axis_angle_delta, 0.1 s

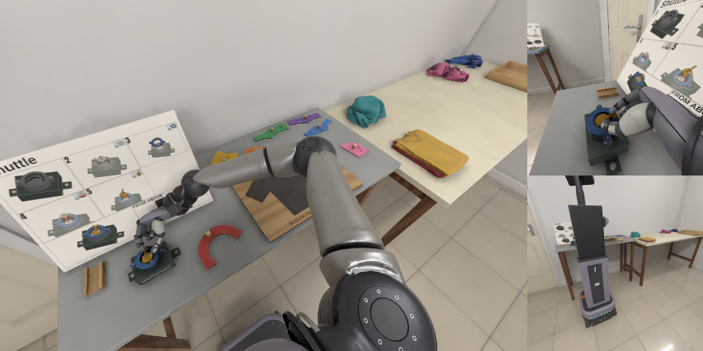R 434 99 890, -56 51 -65, 66 75 2, 7, tips 12 25 104, 13 54 105, 5 36 63, -8 34 55. Base. Camera 116 -43 1398, 55 -35 -76, -53 -85 0

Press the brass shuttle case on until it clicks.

position: -0.1 0.7 0.0; rotation: -0.71 0.68 0.20 0.3; gripper: 0.7; thumb: 0.0 0.0 0.0; index: 0.0 0.0 0.0; middle: 0.0 0.0 0.0; ring: 0.0 0.0 -0.1
base: 0.0 0.0 0.0
